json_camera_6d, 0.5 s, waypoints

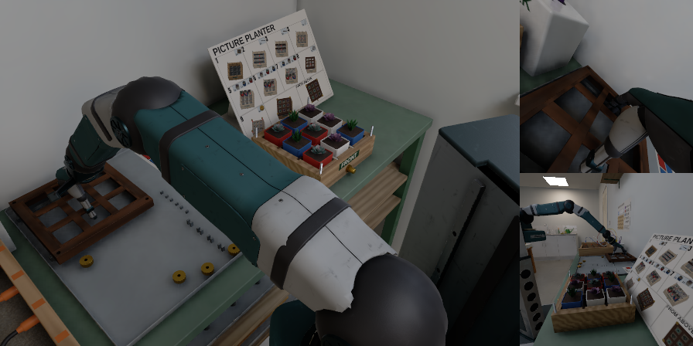R -433 69 991, -2 74 68, -72 -48 50, 96, tips 15 -12 123, 21 106 124, 4 106 125. Base. Camera 730, -1 -76 -65
{"arm": {"position": [-0.433, 0.069, 0.991], "rotation": [-0.689, 0.480, -0.543, -0.725, -0.476, 0.498], "gripper": 0.096, "thumb": [0.015, -0.012, 0.123], "index": [0.021, 0.106, 0.124], "middle": [0.004, 0.106, 0.125]}, "base": [0.000, 0.000, 0.000]}

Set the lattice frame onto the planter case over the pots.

{"arm": {"position": [-0.433, 0.069, 0.991], "rotation": [-0.689, 0.480, -0.543, -0.725, -0.476, 0.498], "gripper": 0.071, "thumb": [0.015, 0.000, 0.124], "index": [0.021, 0.097, 0.125], "middle": [0.004, 0.097, 0.125]}, "base": [0.000, 0.000, 0.000]}
